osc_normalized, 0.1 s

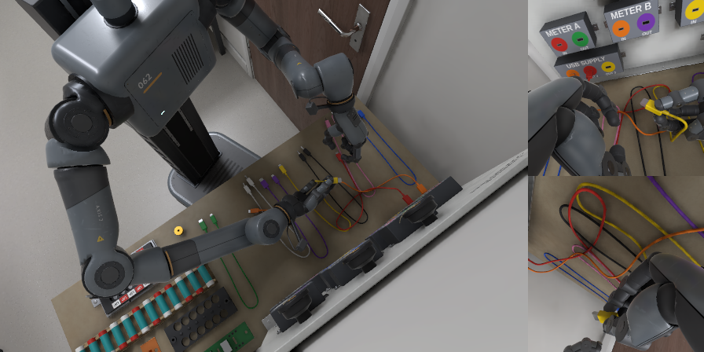R 534 46 101, 25 93 27, 1 27 -96, 2, tips 16 36 123, 24 55 125, 6 55 124, -14 42 56. L 511 121 127, -10 -31 -95, -99 2 10, 11, tips 17 -27 107, 26 -66 109, 6 -44 75, -13 -40 67. Base. Camera 587 -229 911, -25 23 -94, 82 56 -8

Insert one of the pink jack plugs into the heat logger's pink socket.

[0.115, 0.048, -0.055, -0.065, 0.027, -0.208, 1.00, 0.000, 0.000, 0.000, 0.000, 0.000, 0.000, 0.000, 0.000, 0.000, 0.000, 0.000, 0.000, -0.050, 0.114, -0.037, -0.045, 0.005, 0.212, 0.75, 0.000, 0.000, 0.000, 0.000, 0.000, 0.000, 0.000, 0.000, 0.000, 0.000, 0.000, 0.000, 0.000, 0.000, 0.000]
